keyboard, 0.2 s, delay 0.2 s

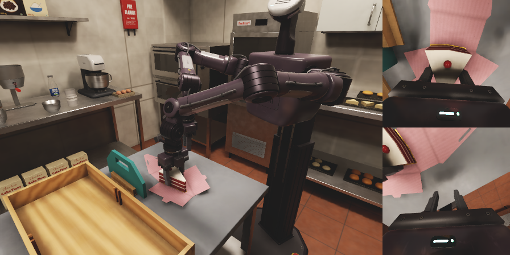R -24 464 843, 0 100 0, -33 0 95, 38. L -71 517 678, 0 100 0, 76 0 65, 57. Base. Camera 540, 0 41 91, 100 1 0

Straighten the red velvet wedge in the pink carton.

L> d1 r3 x3
